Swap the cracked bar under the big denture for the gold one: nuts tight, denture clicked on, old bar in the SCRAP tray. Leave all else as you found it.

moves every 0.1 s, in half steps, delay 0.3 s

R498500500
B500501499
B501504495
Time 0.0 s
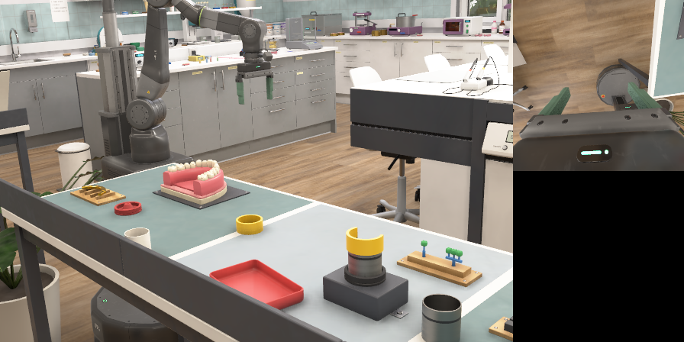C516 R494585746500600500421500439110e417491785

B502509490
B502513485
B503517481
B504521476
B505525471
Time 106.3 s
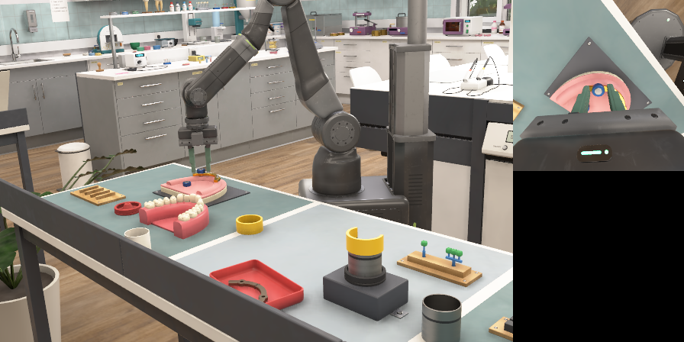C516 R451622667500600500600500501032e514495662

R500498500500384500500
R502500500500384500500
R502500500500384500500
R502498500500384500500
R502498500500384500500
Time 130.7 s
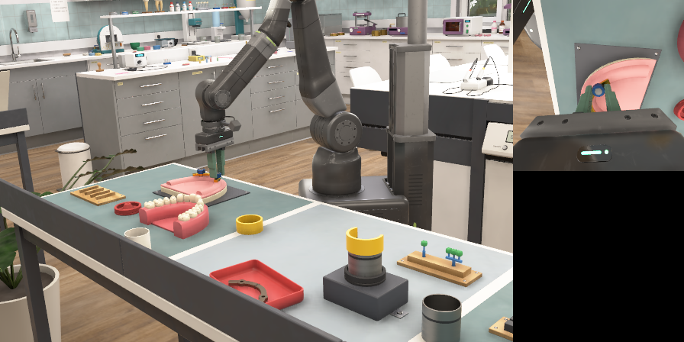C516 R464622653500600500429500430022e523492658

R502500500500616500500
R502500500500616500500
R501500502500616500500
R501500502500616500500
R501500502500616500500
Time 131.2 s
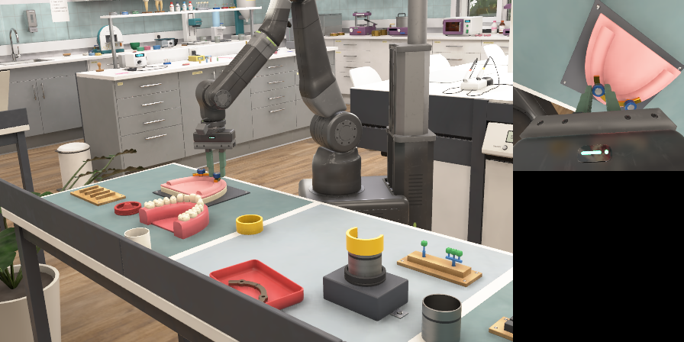C516 R464622653500600500406500533022e523492659

R501500502500618500500
R502500500500618500500
R502500500498616500500
R502500500498616500500
R501500502500616500500
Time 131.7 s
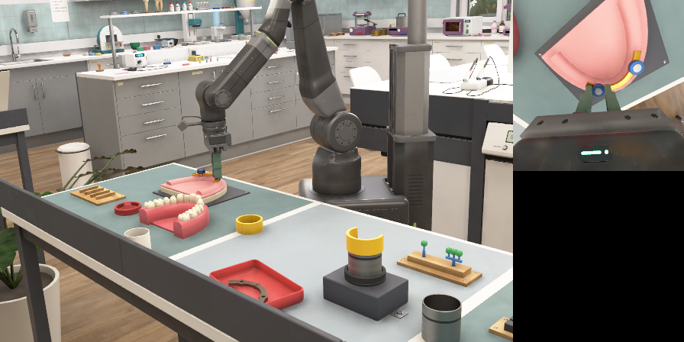C516 R464622653500600500489500599022e523492658

R501500502500616502500
R502500500500616502500
R502500500500616500500
R502500500500616500500
R502500500500608502500
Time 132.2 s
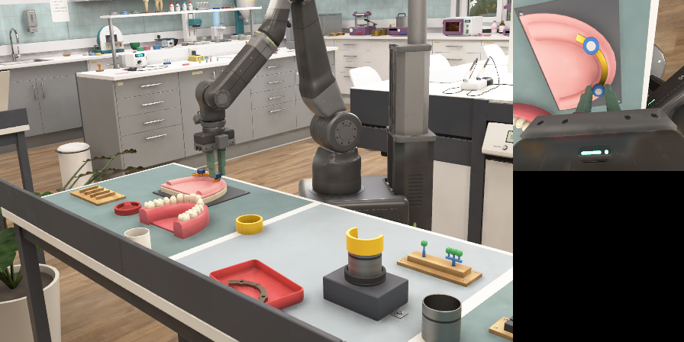C516 R464622653500600500584500554022e523492658

R502500500500568502500
hold
R501500502500504500500
hold
hold
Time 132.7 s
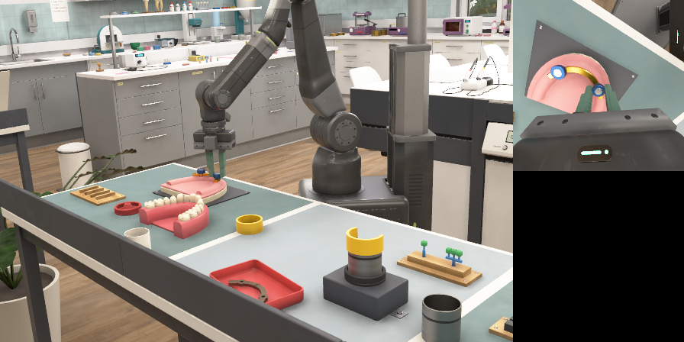C516 R464622653500600500596500472022e523492658

R502500500500498500510
hold
hold
hold
hold
hold
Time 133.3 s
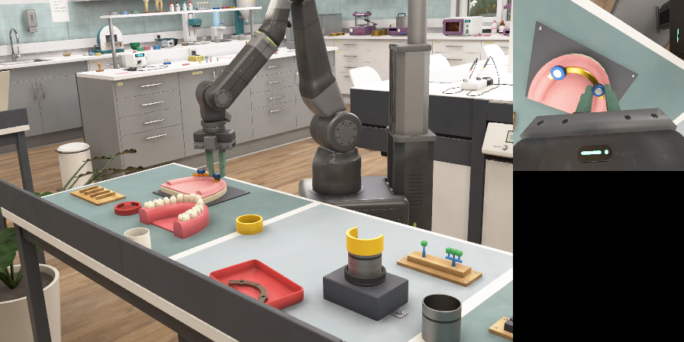C516 R464622653500600500596500472022e523492658

R500500502500492500500
R501500502500450500500
R502498500500406500500
R500498500500388500500
R500500500500384500500
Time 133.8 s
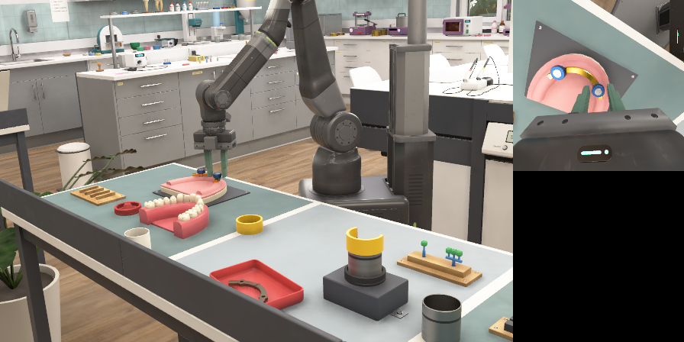C516 R464622653500600500596500473032e523492658

R502500500500384500500
R502498500500384500500
R500498500500384500500
R500500500500384500500
R502500500500384500500
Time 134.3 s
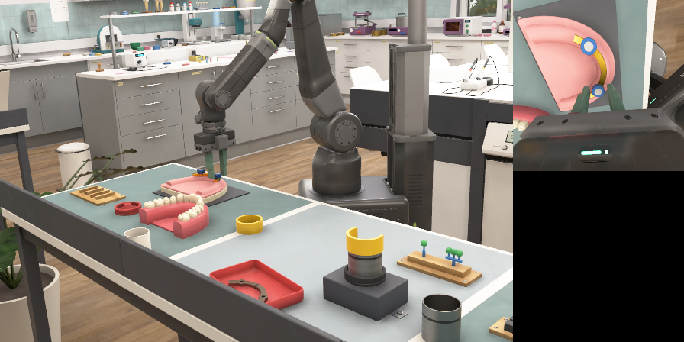C516 R464622653500600500573500569032e523492658

R502500500500384500500
R502500500500384500500
R500500500500384500500
R500498502500384500500
R501498502500384500500
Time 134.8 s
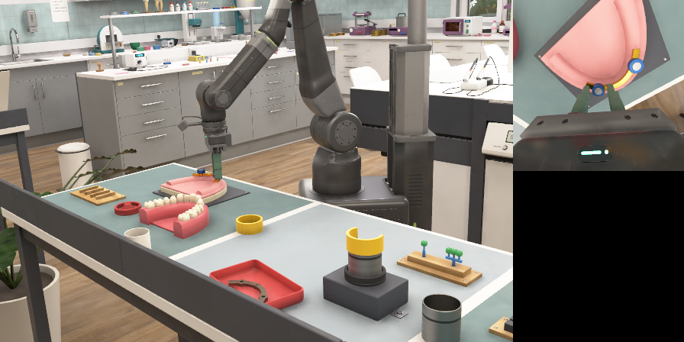C516 R464622653500600500470500595032e523492658

R502500500500384500500
R502500500500384500500
R500498500500384500500
R500498500500384502500
R502500500500382502500
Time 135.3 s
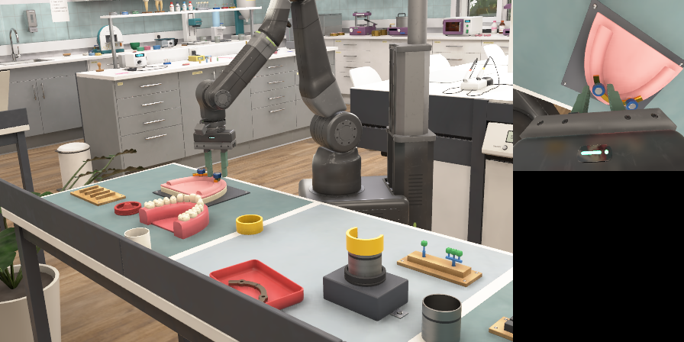C516 R464622653500600500401500515032e523492658

R502500500500382500500
R500500500500384500500
R500500500500392500468
R501498502500434500500
R502498500500478500500
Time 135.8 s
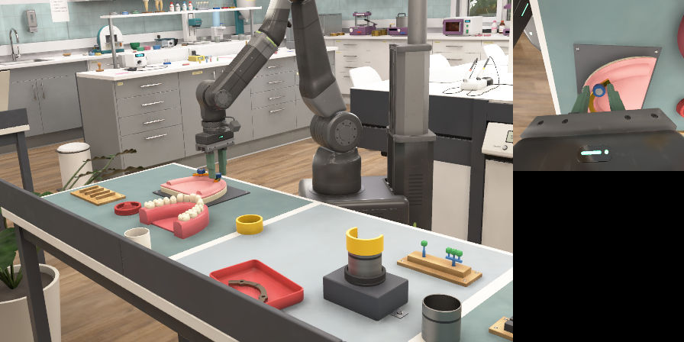C516 R464622653500600500444500417032e523492658

hold
R501500502500508500500
R501500502500550500500
R501500502500594500500
R501500502500614500500
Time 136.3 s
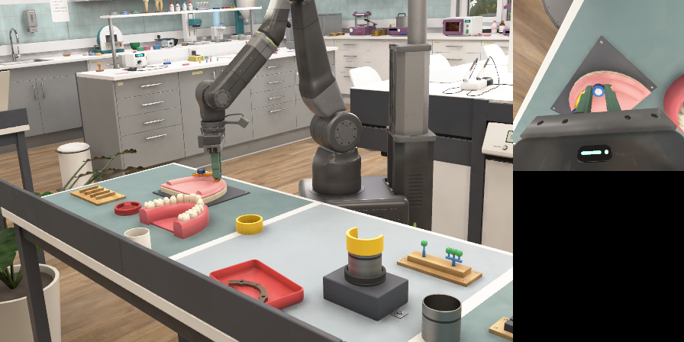C516 R464622653500600500492500400022e523492658

R501500502500618500500
R501500502500618500500
R501500502500616500500
R501500502500616500500
R501500502500618500500
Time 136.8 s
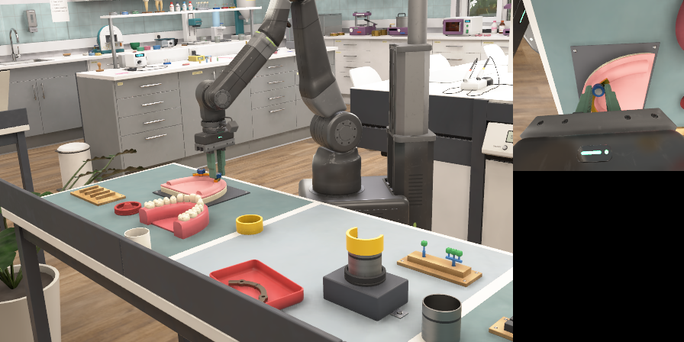C516 R464622653500600500422500438022e523492658

R501500502500618500500
R501500502500618500500
R501500502500616500500
R501500502500616500500
R501500502500618500500
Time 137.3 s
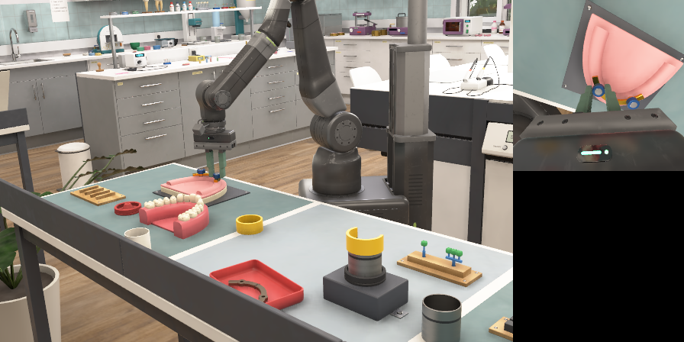C516 R464622652500600500410500543022e523492658

R501500502500618500500
R501500502500618500500
R502500500500618500500
R502500500500616500500
R502500500500616500500
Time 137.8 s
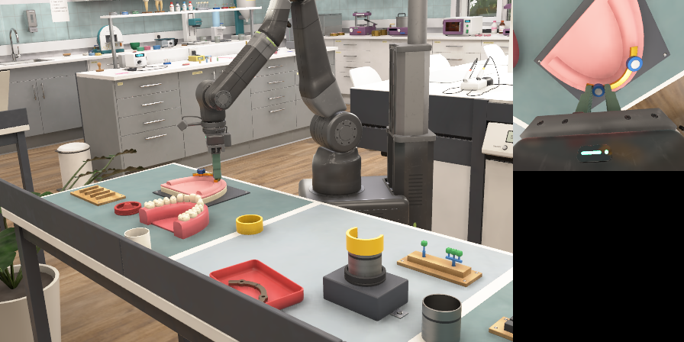C516 R464622653500600500499500600022e523492658

R502500500500616500500
R502500500500616500500
R502500500500618500500
R501500502500618502500
R501500502500618502500
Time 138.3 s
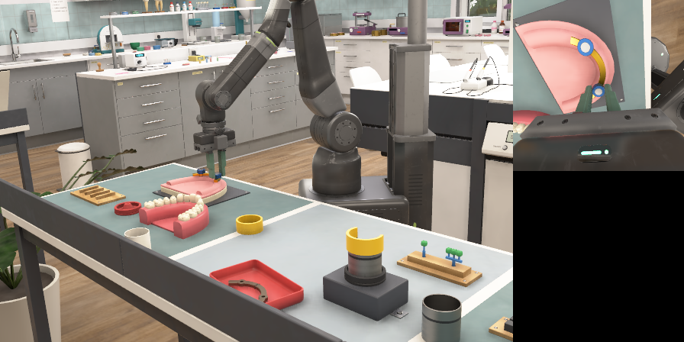C516 R464622653500600500590500545022e523492658

R502500500498616500500
R502500500498598500500
R502500500500574500500
R500500500500542500500
hold
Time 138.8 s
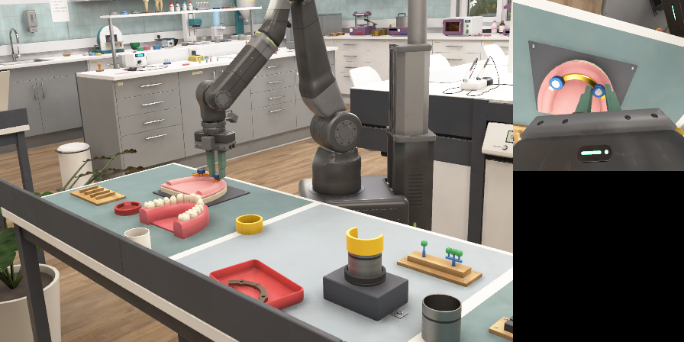C516 R464623653500600500581500441023e523492658

hold
R500500500500500500510
hold
hold
hold
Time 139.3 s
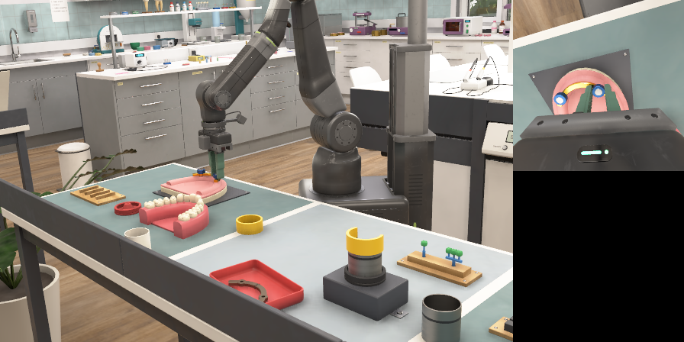C516 R464623653500600500556500417022e523492658

R502496500
R502480500500492500500
R501464496500478500533
R496464474500454500500
R489472448500430500500
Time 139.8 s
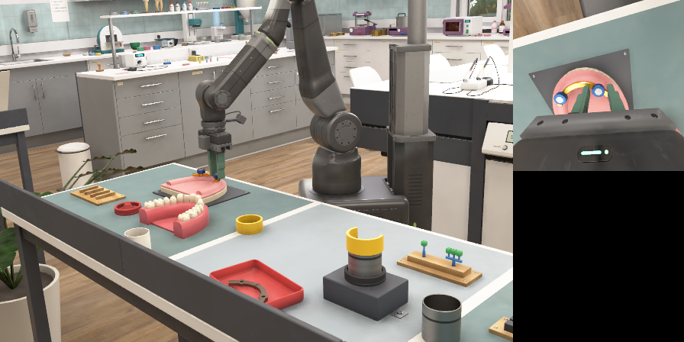C516 R464622653500600500556500417032e523492658

R482486417500410500500
R477496395500398500500
R476498384500392500500
R477500382500390500500
R476500386498398500500
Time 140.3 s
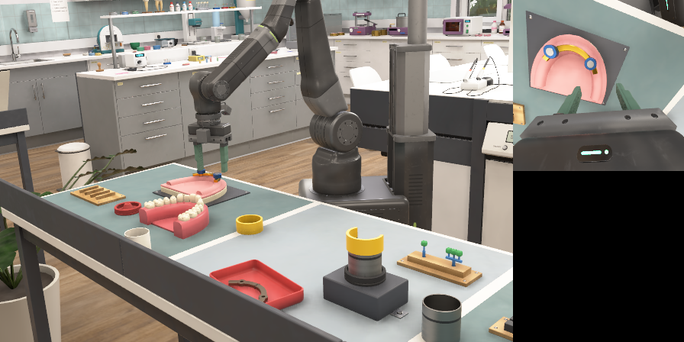C516 R461615638500600500594500466065e526492657

R477500395498410500500
R483502421498432500500
R491504448498456500500
R496502476498478501500
R499500496
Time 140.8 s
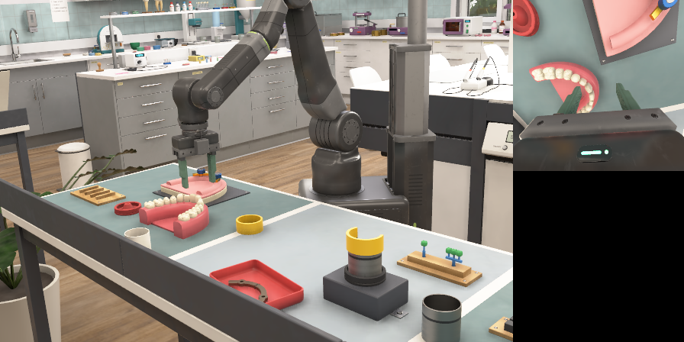C516 R455615607500600501583500556065e519497642

hold
hold
R500518502500500500500
R499540504500498500500
R499558504
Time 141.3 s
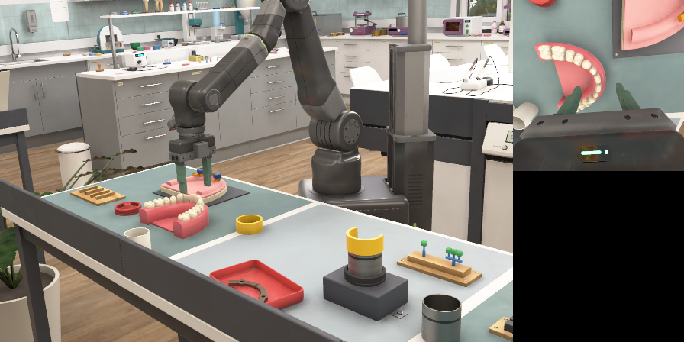C516 R454616603500600500574500568065e517499638

R500562502
R501550502
R501534502
R501516502
R501504502
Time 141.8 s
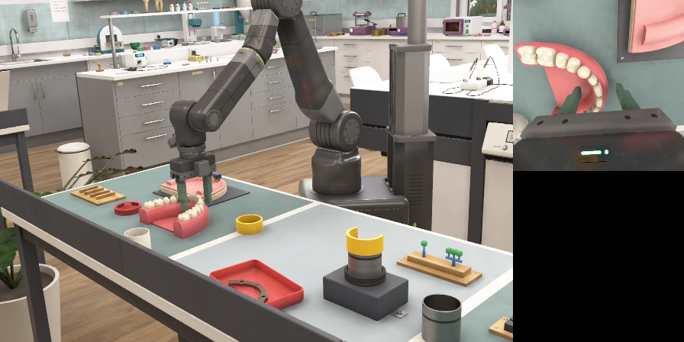C516 R453629603500600500573500568065e511503633

hold
R501498502500500500460
R502498500500500500460
R502498500500500500460
R501498502500500500460
R501498502500500500463
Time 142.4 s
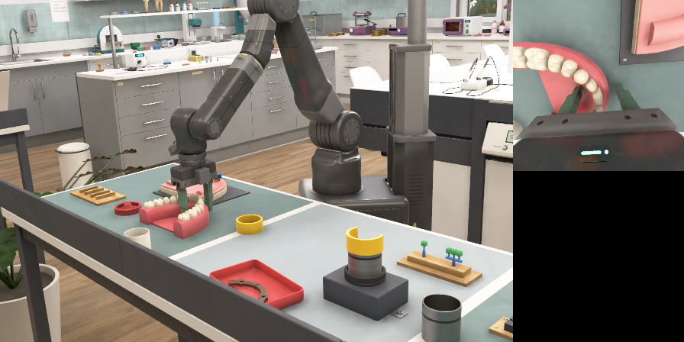C516 R453632603500600500573500568065e509505631

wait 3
R501478502
R501454502
R501434502
R502428509
R505436528
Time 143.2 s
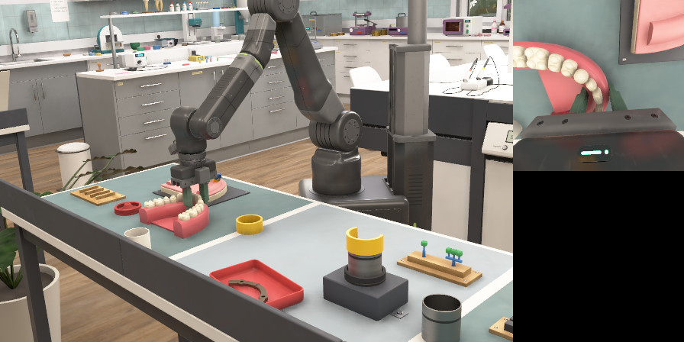C516 R453631603500600500573499568037e509504632

R507454553
R512470582500502500500
R515482603
R516490614500502502500
R515496618
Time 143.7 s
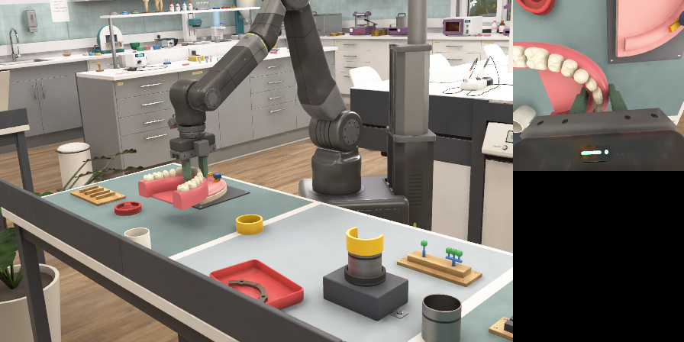C516 R454615609500600500573500568037e518497642

R517498618
R516498616
R515500609500502500500
R514504599
R511514571
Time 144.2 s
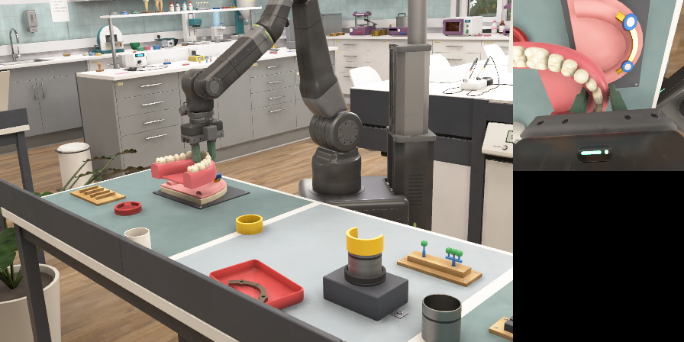C516 R458612640500600500574500567037e525492656

R507520539
R502514515
R499502504
hold
hold
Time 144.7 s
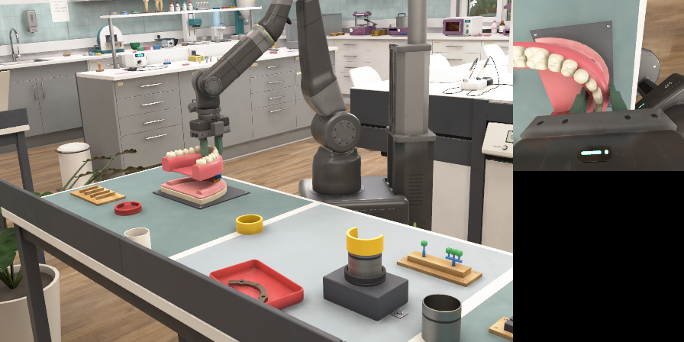C516 R461615662500600500575500567037e526491663

R502512500
R502526500
R500532500
R500530500
R502526500
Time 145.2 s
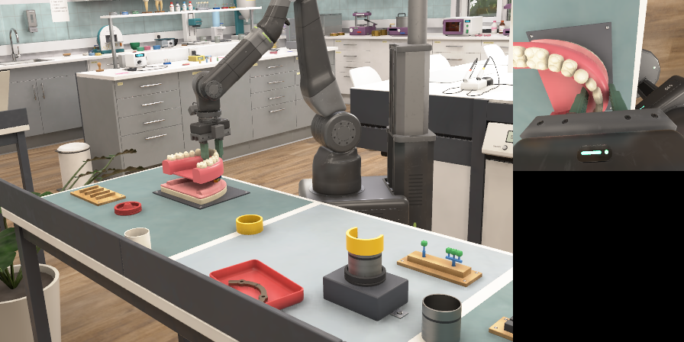C516 R461618662500600500575500567037e525492663

R502520500
hold
R502500500
R502502500500500500500
hold
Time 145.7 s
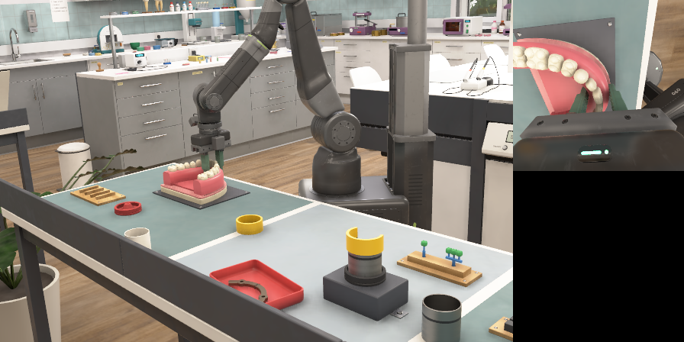C516 R460625662500600500574500567037e518494661

R502498500
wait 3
R500500500500500500540
R500500500500500500540
R502500500500500500540
R502500500500500500540
R500500500500500500532
hold
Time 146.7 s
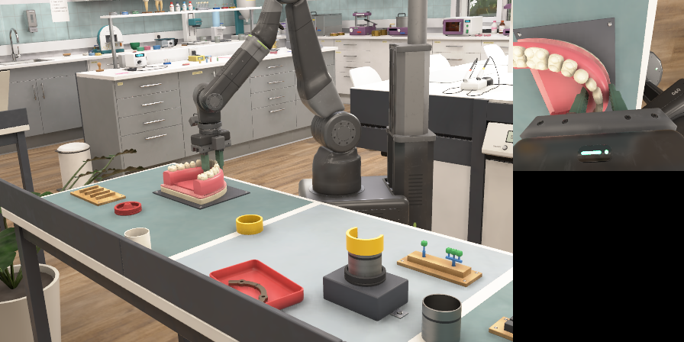C516 R460625662500600500574500567037e518494661

R502498500
hold
hold
R500504502
R500510502
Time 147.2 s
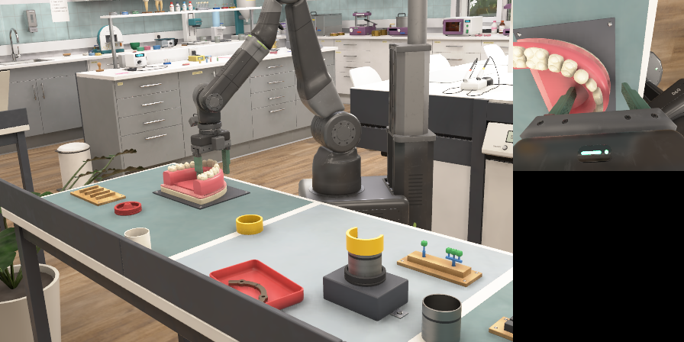C516 R460625662500600500575500567086e518494661

R502514500
R504514501
R503520503
R503526503
R505530503
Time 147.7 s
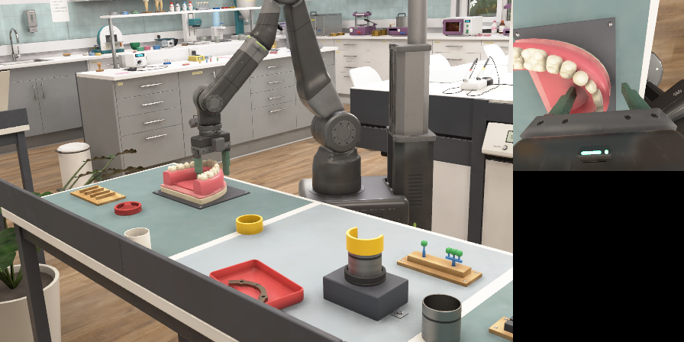C516 R460626662500600500574500567086e516494660

R505534503
R505536503
hold
hold
R505516503
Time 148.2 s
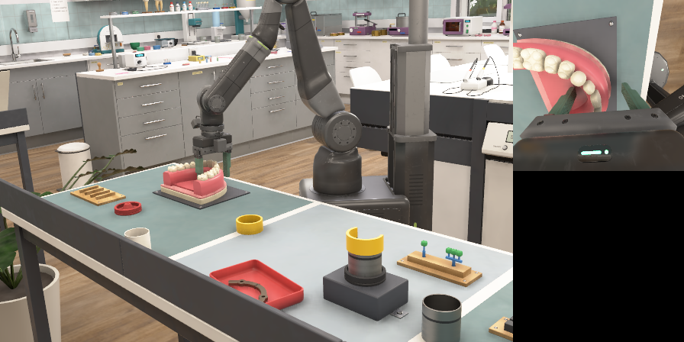C516 R460627662496600497574505567086e516494661

R505494503
R505460503
R503422503
R504400501
R502394500
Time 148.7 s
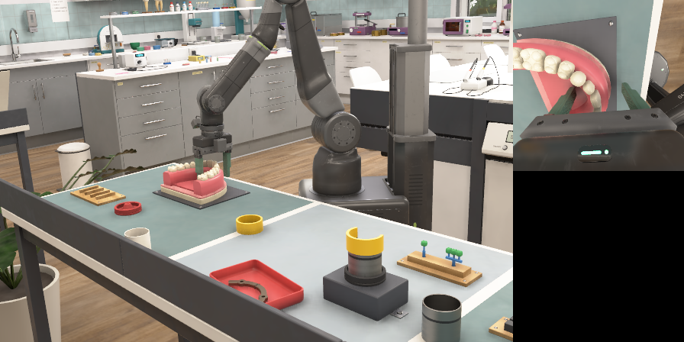C516 R460627662496600497574505567086e517494661

R502396500
R502406500
R502428500
R500454500
R500478500
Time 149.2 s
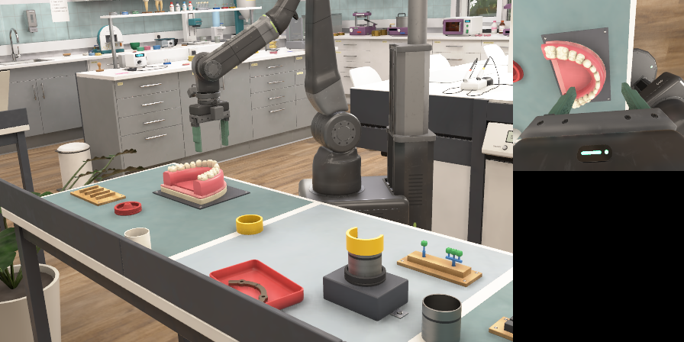C516 R461601663500600500575500567086e537489666

hold
hold
hold
hold
hold
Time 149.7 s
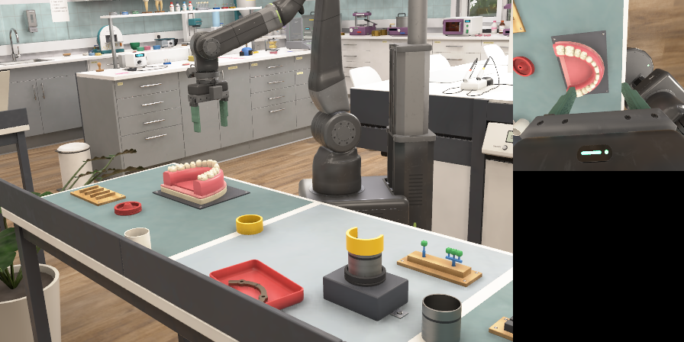C516 R461590663500600500575500567086e543488667

R500500500
hold
hold
hold
hold
